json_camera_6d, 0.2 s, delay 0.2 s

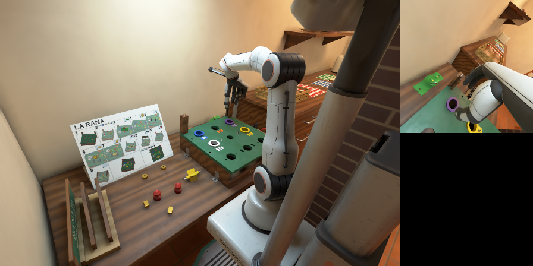R 187 -181 1205, -7 84 54, 58 -40 71, 74, tips 21 19 177, 34 114 178, 9 114 178, -14 57 93, -30 55 83. Base. Camera 705, 5 -85 -52
{"arm": {"position": [0.187, -0.181, 1.205], "rotation": [-0.813, -0.358, 0.458, 0.577, -0.404, 0.709], "gripper": 0.074, "thumb": [0.021, 0.019, 0.177], "index": [0.034, 0.114, 0.178], "middle": [0.009, 0.114, 0.178], "ring": [-0.014, 0.057, 0.093], "little": [-0.030, 0.055, 0.083]}, "base": [0.000, 0.000, 0.000]}

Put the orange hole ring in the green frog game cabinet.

{"arm": {"position": [0.114, -0.175, 1.223], "rotation": [-0.860, -0.317, 0.401, 0.507, -0.427, 0.749], "gripper": 0.074, "thumb": [0.021, 0.019, 0.177], "index": [0.034, 0.114, 0.178], "middle": [0.009, 0.114, 0.178], "ring": [-0.014, 0.057, 0.094], "little": [-0.030, 0.056, 0.084]}, "base": [0.000, 0.000, 0.000]}
